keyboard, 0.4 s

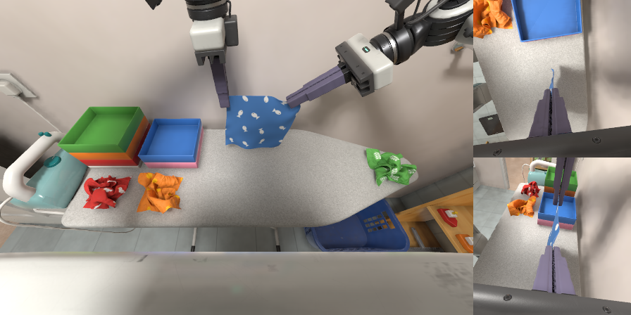R 139 239 340, -78 62 2, 0 -3 100, 2. L -30 240 341, 9 100 3, 0 -3 100, 2. Base. Head 0 55. Camera 1343, 0 82 57, 100 0 0

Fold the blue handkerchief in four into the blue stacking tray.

R> d4 f12 w6 l3 x2 L> d5 f11 w5 j1 x2
